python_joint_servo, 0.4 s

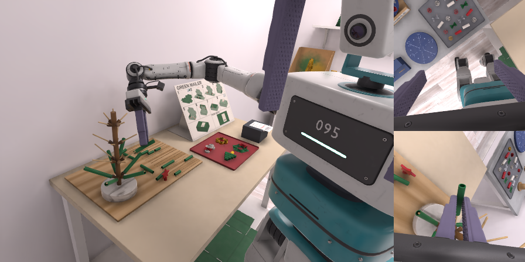R joints 119 87 -123 80 -46 90 18, 389 -438 193, 4 67 -74, 44 66 61, 11. L joints 158 22 -118 82 150 -104 52, 352 121 502, 0 0 -100, 0 -100 0, 128. Torso joints 375. Base. Camera 544 249 581, -41 -80 -43, -91 42 8
right.servo_j([2.069, 1.521, -2.142, 1.395, -0.806, 1.565, 0.310])
right.gripper.move(0.011)
left.servo_j([2.765, 0.381, -2.063, 1.435, 2.615, -1.820, 0.902])
left.gripper.move(0.128)
torso.move(0.375)
base.move(0.000, 0.000, 0.000)

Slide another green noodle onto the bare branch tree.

right.servo_j([1.948, 1.370, -2.173, 1.225, -0.691, 1.502, 0.198])
right.gripper.move(0.022)
